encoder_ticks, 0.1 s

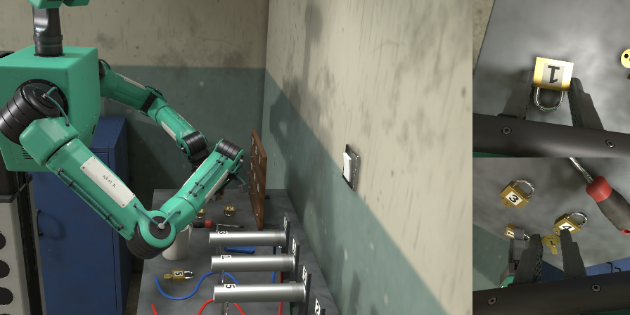R joints 46 12 -57 94 67 -84 100, 522 92 925, -13 51 -85, -63 -71 -33, 21. L joints 43 56 -73 118 -143 78 -102, 507 278 842, 34 9 -94, 23 -97 -1, 39. Torso joints 711. Base. Camera 523 -1419 1622, 3 94 -35, 100 -2 4
2570,2190,1396,3115,2810,1093,3191,21,2541,2681,1218,3393,417,2933,885,39,711,0,0,2048

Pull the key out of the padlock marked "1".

2595,2194,1360,3150,2727,1109,3163,0,2538,2679,1217,3389,412,2929,884,0,711,0,0,2048
